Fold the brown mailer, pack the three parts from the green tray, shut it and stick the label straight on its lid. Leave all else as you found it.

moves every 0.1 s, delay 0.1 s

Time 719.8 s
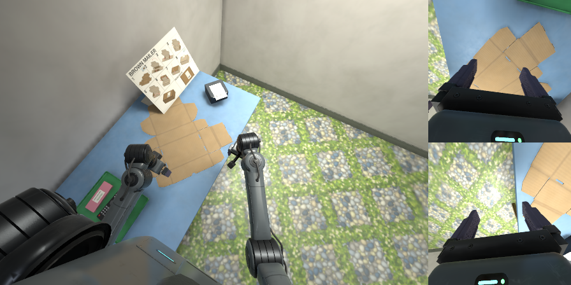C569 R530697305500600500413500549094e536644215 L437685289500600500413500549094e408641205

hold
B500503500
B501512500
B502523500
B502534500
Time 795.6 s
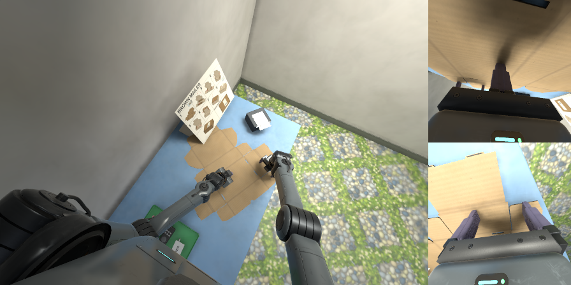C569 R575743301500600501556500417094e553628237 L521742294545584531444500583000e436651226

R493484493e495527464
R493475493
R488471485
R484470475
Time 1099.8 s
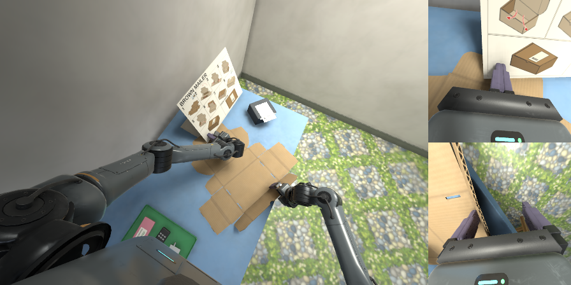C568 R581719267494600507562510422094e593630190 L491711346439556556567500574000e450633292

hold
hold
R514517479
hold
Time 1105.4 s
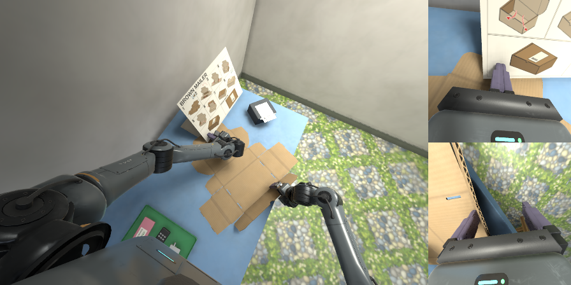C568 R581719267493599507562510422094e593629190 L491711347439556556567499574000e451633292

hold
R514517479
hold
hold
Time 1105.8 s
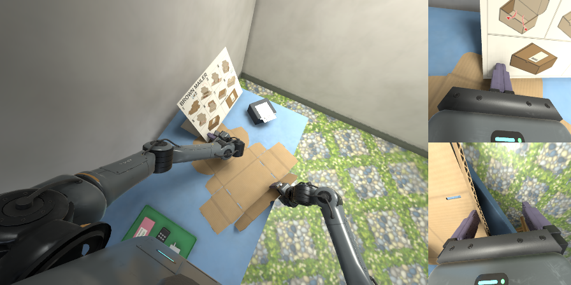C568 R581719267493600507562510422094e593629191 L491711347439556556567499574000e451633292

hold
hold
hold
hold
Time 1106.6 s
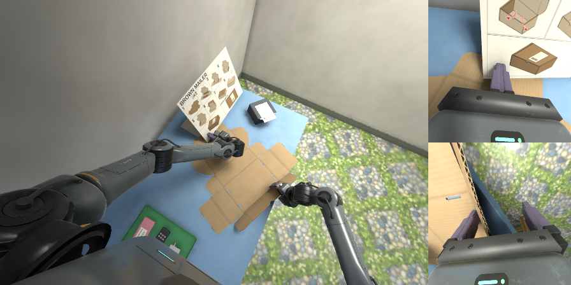C568 R581719267493600508562510422094e593629191 L491711347439556556567499574000e451633292

hold
hold
hold
R515517479
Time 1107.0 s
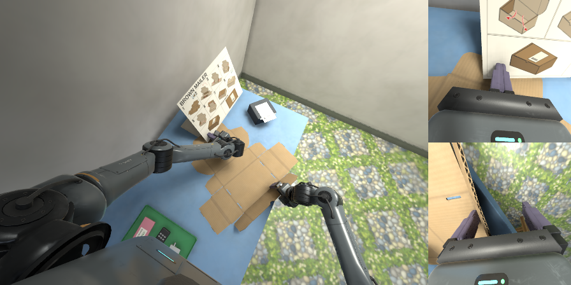C568 R581719267493600508562510422094e593629191 L491710347439556556567499574000e451633292

hold
hold
hold
hold
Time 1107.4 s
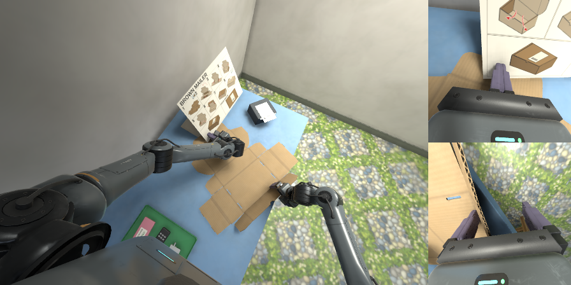C568 R581719267493599507562510422094e593629191 L491710347439556556567499574000e451633292

hold
R497501499500500500500 L497500499500500500500
hold
L499502501
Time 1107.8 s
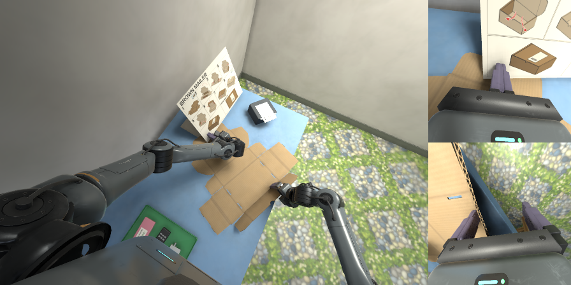C568 R580718267491599510562514423094e594629189 L491710346438556556567499574000e451633292

hold
hold
hold
hold
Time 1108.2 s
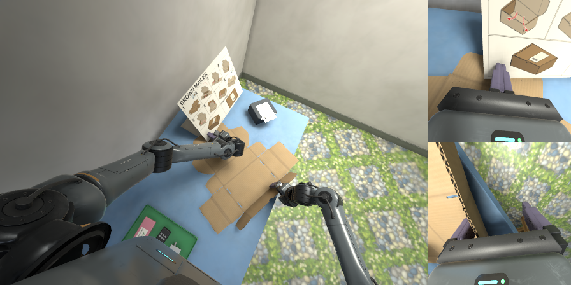C568 R581719267493599508562511422094e594629190 L491710347439556556567499574000e450633292

R501501499
hold
hold
hold
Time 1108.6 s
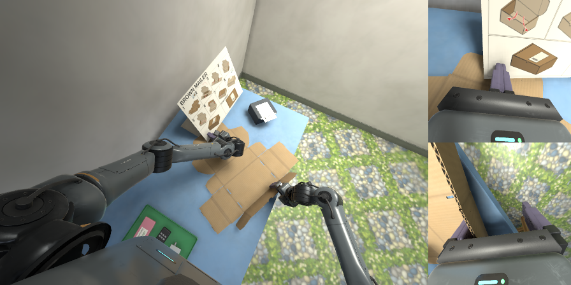C568 R581719268493599508562511422094e594629191 L491710347439556556567499574000e451633292

hold
hold
hold
hold
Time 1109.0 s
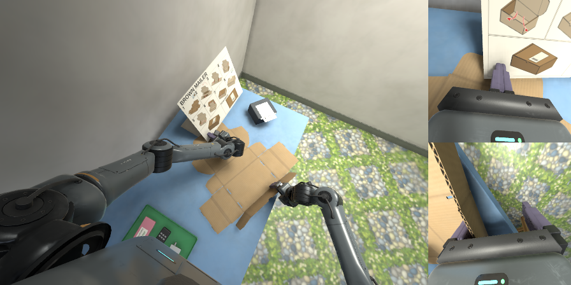C568 R581719268493599508562511422094e594629191 L491710347439556556567499574000e451633292

hold
hold
hold
hold
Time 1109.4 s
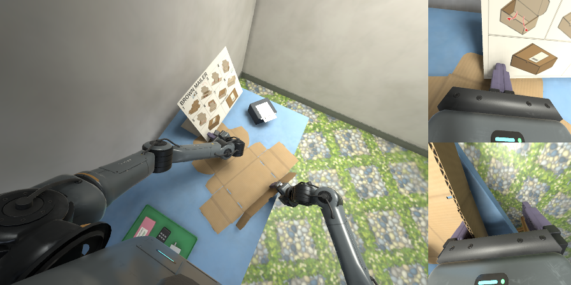C568 R581719268493599508562511422094e594629191 L491710347439556556567499574000e451633292

hold
hold
hold
hold
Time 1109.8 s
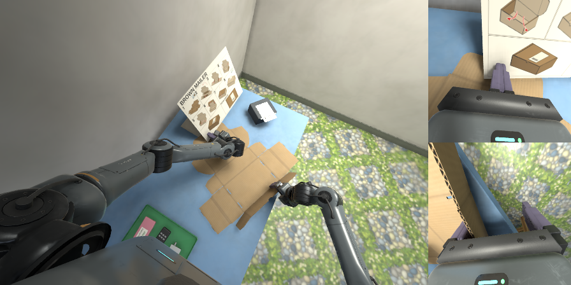C568 R581719268493599508562511422094e594629191 L491710347439556556567499574000e451633292

hold
hold
hold
hold
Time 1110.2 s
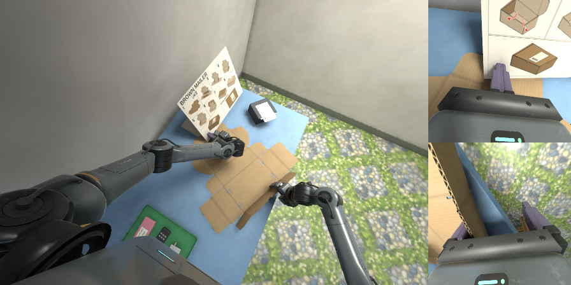C568 R581719268493599508562511422094e594629191 L491710347439556556567499574000e451633292

hold
hold
hold
hold
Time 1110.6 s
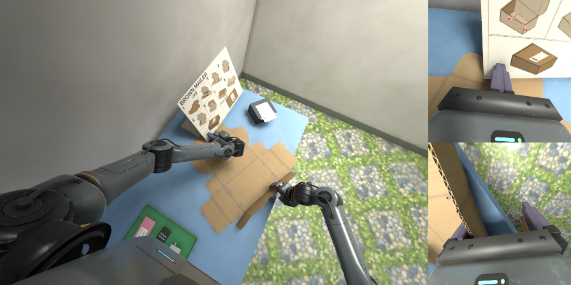C568 R581719268493599508562511422094e594629191 L491710347439556556567499574000e451633292

hold
hold
hold
hold
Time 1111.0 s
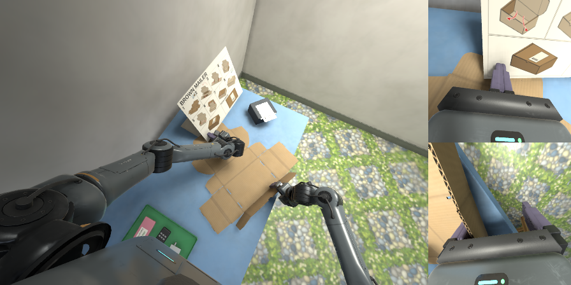C568 R581719268493599508562511422094e594629191 L491710347439556556567499574000e451633292

hold
hold
hold
hold
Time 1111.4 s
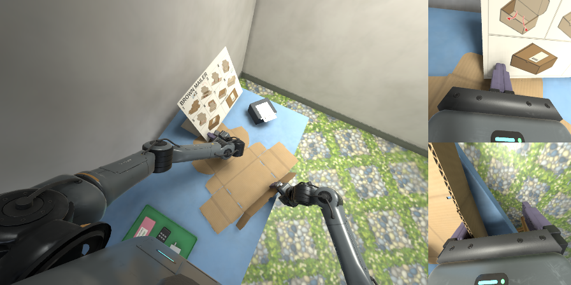C568 R581719267493599508562511422094e594629190 L491710347439556556567500574000e451633292

hold
hold
hold
hold
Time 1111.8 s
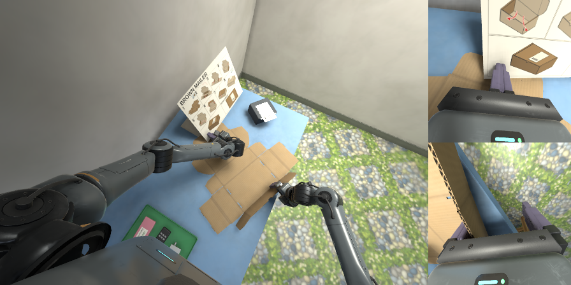C568 R581719267493599508562511422094e594629190 L491710347439556556567500574000e451633292

hold
hold
hold
hold
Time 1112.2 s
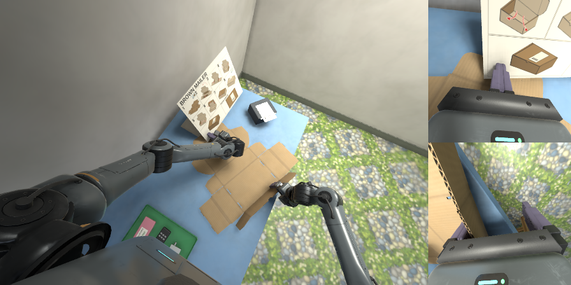C568 R581719267493599508562511422094e594629191 L491710347439556556567499574000e451633292

hold
hold
hold
hold
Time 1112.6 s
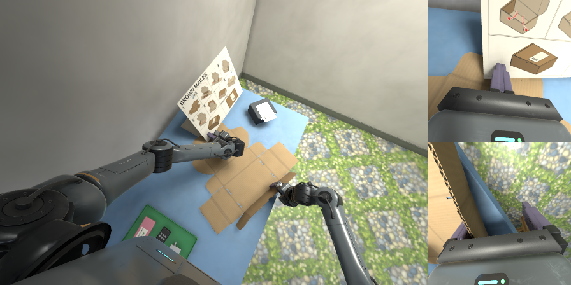C568 R581719267493599508562511422094e594629190 L491710347439556556567499574000e451633292

hold
hold
hold
hold
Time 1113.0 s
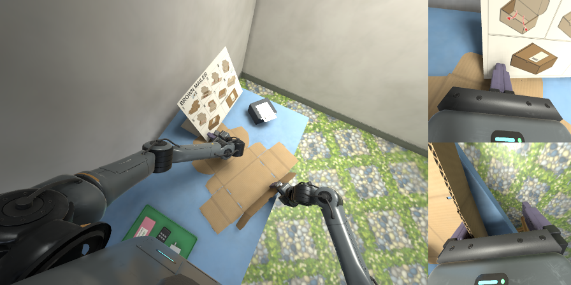C568 R581719267493599508562511422094e594629191 L491710347439556556567499574000e451633292

hold
hold
hold
R500500500
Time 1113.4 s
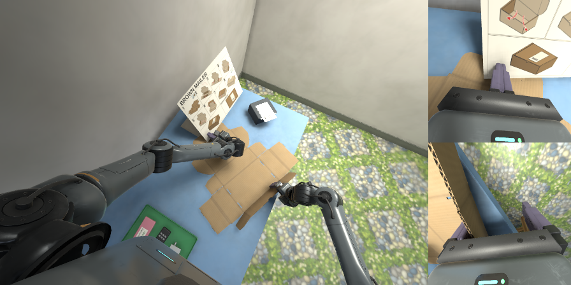C568 R581719267493599508562511422094e594629190 L491710347439556556567499574000e451633292

R499498500498500499500
R495496497494500496500
R491494494492500493500
R489496492494500494500
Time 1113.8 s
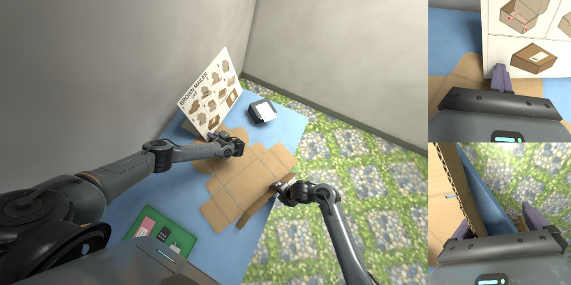C568 R579717266497600502562504422094e593629193 L491710347439556556567500574000e451633292

R489499492
R490501491
R492502493
R496503495
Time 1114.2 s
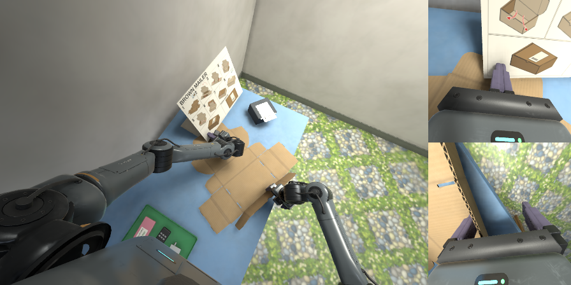C568 R575717263501600499562499422094e592631194 L491710347439556556567499574000e451633292

R498503496
R500503497
R500504497
R501505497
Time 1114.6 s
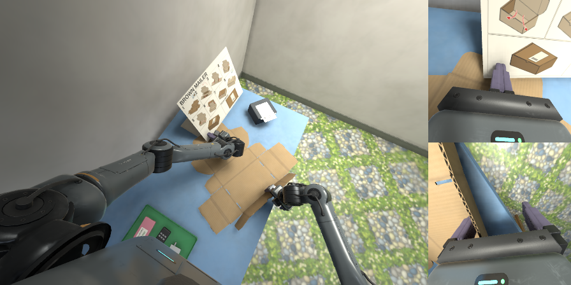C568 R574717262500600500562499422094e591631193 L491710347439556556567499574000e451633292

hold
R501505497
hold
hold
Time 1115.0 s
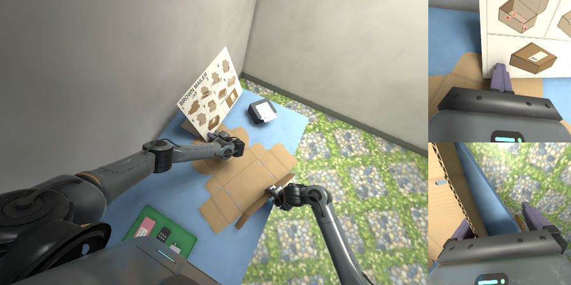C568 R574717262500600500562500422094e592631192 L491710347439556556567499574000e451633292

hold
hold
hold
hold
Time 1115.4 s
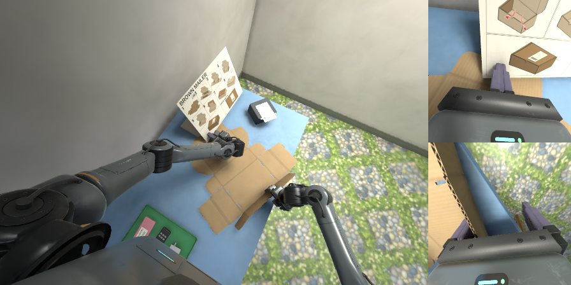C568 R574717262499600501562501422094e592631192 L491710347439556556567499574000e451633292

hold
hold
hold
hold
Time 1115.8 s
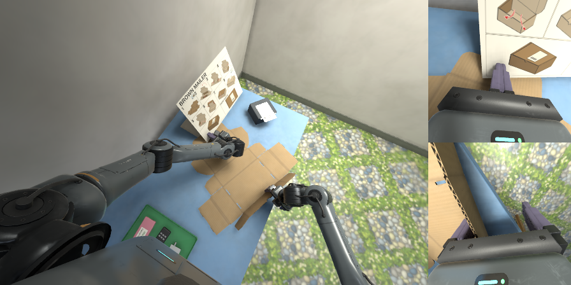C568 R574717262500600501562501422094e592631192 L491710347439556556567499574000e451633292

hold
hold
hold
hold
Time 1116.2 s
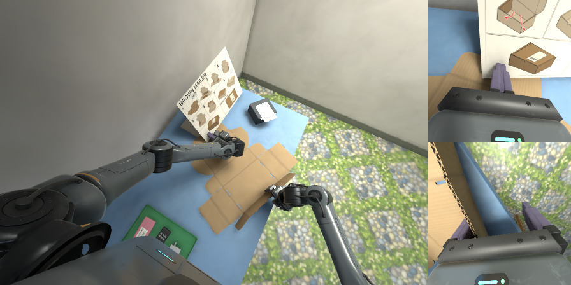C568 R574717262500600501562501422094e592631192 L491710347439556556567499574000e451633292

L498501501
R501505497 L497501501
L496501502
R501506496 L496502503
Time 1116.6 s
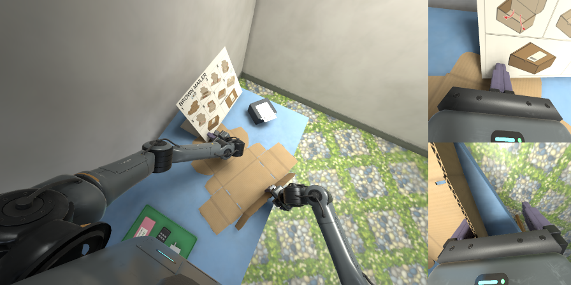C568 R574717262499600501562501422094e592631192 L491710347439556556567499574000e450633292

R502506496 L495502504
L494502504
R502506495 L493503505
R503506494 L492503506
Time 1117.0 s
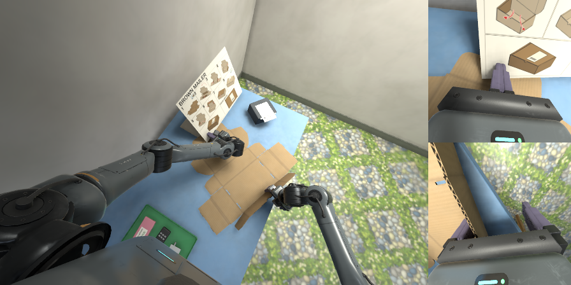C568 R574718262499600501562501422094e592631192 L491710347439556556567499574000e450633292

R503507494 L491503506
L490504507
R504507493 L489504507
L489504508
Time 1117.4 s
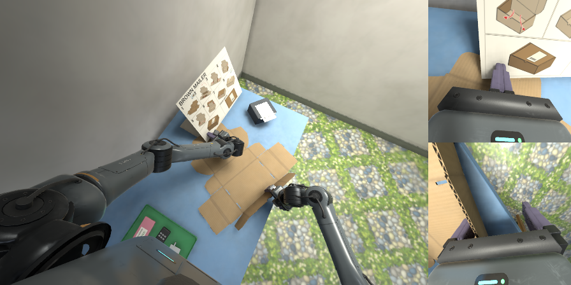C568 R574718262499600502562502422094e592631191 L491710347439556556567499574000e450633293

hold
L488504507
hold
hold
